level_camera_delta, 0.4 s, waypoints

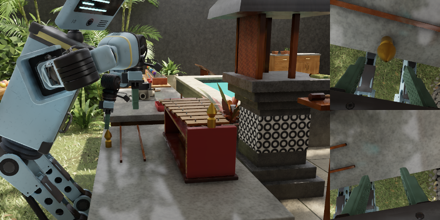R -108 225 1124, 0 100 0, 14 0 -99, 48. L -280 396 1478, -12 99 -3, 14 -1 -99, 62. Base. Camera 506, 0 22 98, 100 1 0

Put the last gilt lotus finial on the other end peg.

R500500500 L502559500500500500500 B500500500
